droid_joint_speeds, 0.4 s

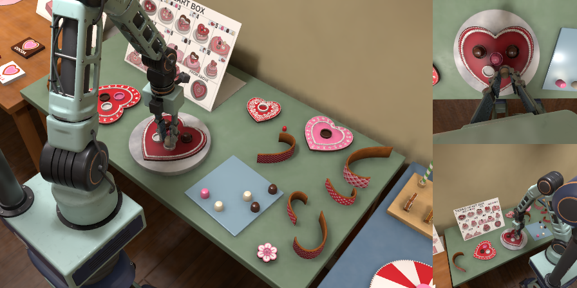R joints -24 22 -10 132 8 27 -7, 365 88 77, -1 0 -100, 25 -97 0, 24. Torso joints 418. Base. Camera -253 -627 1074, 51 44 -74, 65 -76 -1

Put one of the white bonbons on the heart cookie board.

[0.02, 0.05, 0.02, 0.00, 0.02, -0.05, -0.02, 0.83, 0.000, 0.000, 0.000, 0.000]
